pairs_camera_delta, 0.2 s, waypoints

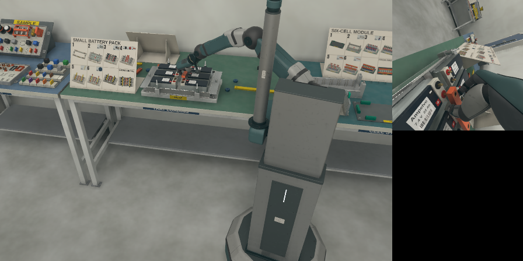R -63 -321 1958, 11 42 90, -97 -14 18, 7, tips 15 32 124, 15 63 125, 7 45 63. Base. Camera 1947, -1 -78 -63

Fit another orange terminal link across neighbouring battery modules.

position x=+0 y=+2 z=+2 rotation rx=+0.0 ry=-0.1 rz=+0.0 grip=-7 thumb thumb_x=+1 thumb_y=+7 thumb_z=-2 index index_x=+1 index_y=-6 index_z=-2 middle middle_x=+0 middle_y=+0 middle_z=+0 | base forward=+0 left=+0 turn_left=+0.0
